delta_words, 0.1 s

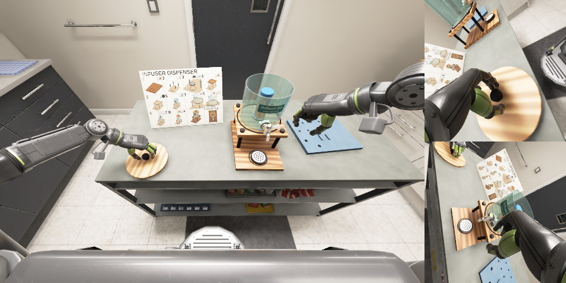R 295 325 314, 12 98 13, -71 0 71, 22, tips 15 22 124, 15 72 126, 7 44 74, -10 40 66, -22 39 60. L -311 564 357, -1 100 -1, -96 -1 -27, 45, tips 15 -17 124, 24 -77 126, 6 -76 125, -10 -41 66, -21 -39 59. Base. Head 0 52. Camera 604, 0 78 62, 100 0 0

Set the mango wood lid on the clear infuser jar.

R down 1 tipaway 0 open 1t500500500i500500500m500500500r500500500l500500500 L right 1 ccw 13 close 1t501500500i500500500m500500500r500500500l500500500 B500500500 E500500
